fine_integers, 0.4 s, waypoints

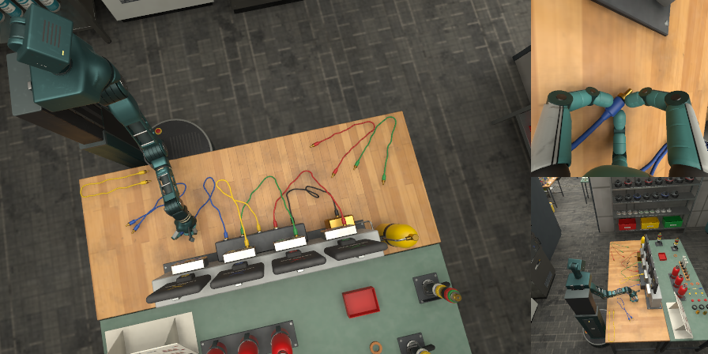R 103 -545 9, -47 -37 -80, -85 44 30, 20, tips 0 -19 136, 15 9 136, -15 9 136. Base. Camera 518 -568 1482, 3 14 -99, 98 -22 0
10290,-54507,854,13952,-20668,632,1982,0,-1907,13607,1532,885,13632,-1548,893,13620,0,0,0

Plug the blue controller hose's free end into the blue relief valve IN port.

10333,-54311,854,13948,-20703,562,259,0,-1907,13507,1100,666,13392,-1147,693,13420,-2,0,5
